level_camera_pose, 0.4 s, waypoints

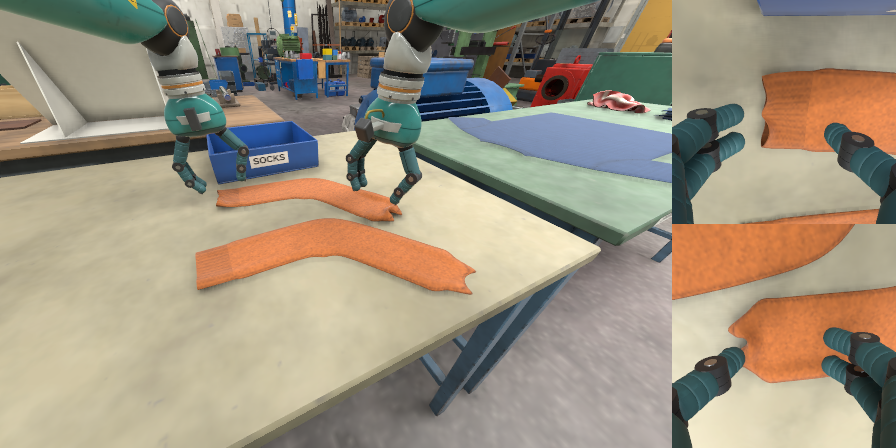R 74 203 388, -8 100 5, -78 -10 62, 57, tips 0 -37 145, 12 37 148, -12 36 148. L -227 206 434, 7 100 2, 93 -8 36, 58, tips 0 38 145, 12 -37 147, -12 -37 147. Base. Head 0 36. Camera 253, 0 59 81, 100 0 0
R519551347492600505422490562057t500500500i500500500m500500500 L443551358507600502593492536058t500500500i500500500m500500500 B500500500 E500500

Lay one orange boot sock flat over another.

R516552349496600502422496562059t500500501i500500499m500500498 L447553360500600500593500536058t500499500i500501499
